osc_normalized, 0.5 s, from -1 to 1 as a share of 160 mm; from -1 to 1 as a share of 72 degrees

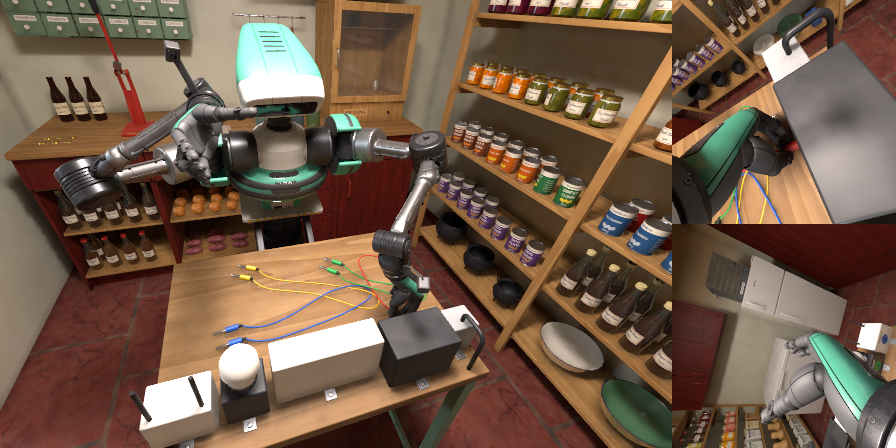R 510 -146 493, 81 57 14, 58 -73 -36, 96, tips 15 -12 123, 21 106 124, 4 106 125, -13 107 122, -28 104 102. L 575 183 45, 11 -33 -94, 9 -94 34, 6, tips 15 -38 124, 24 -60 125, 5 -58 124, -10 -41 63, -22 -40 57. Base. Camera 980 -131 658, -77 28 -58, 30 95 5

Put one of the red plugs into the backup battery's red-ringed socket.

[0.000, 0.000, 0.000, 0.000, 0.000, 0.000, -1.00, 0.000, 0.000, 0.000, 0.000, 0.000, 0.000, 0.000, 0.000, 0.000, 0.000, 0.000, 0.000, 0.000, 0.000, 0.000, 0.028, -0.002, 0.004, 0.000, 0.000, 0.000, 1.00, 0.002, -0.022, -0.015, -0.002, 0.000, 0.000, 0.001, 0.010, -0.008, 0.000, -0.003, -0.018, 0.001, -0.006, -0.010, 0.000, 0.000, 0.000]
